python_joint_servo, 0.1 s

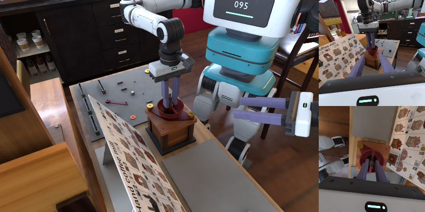R joints 88 23 -84 92 -92 95 4, 468 -68 964, 0 1 -100, 91 -42 0, 24. L joints 41 73 -49 106 -33 55 -82, 436 163 1037, 13 -95 -29, -99 -13 -1, 54. Torso joints 383. Base. Camera 933 272 1455, -57 -48 -66, -62 78 -3
right.servo_j([1.528, 0.394, -1.469, 1.607, -1.607, 1.652, 0.068])
right.gripper.move(0.024)
left.servo_j([0.716, 1.270, -0.863, 1.844, -0.578, 0.953, -1.430])
left.gripper.move(0.054)
torso.move(0.383)
base.move(0.000, 0.000, 0.000)

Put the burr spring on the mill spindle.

right.servo_j([1.531, 0.394, -1.467, 1.607, -1.604, 1.655, 0.069])
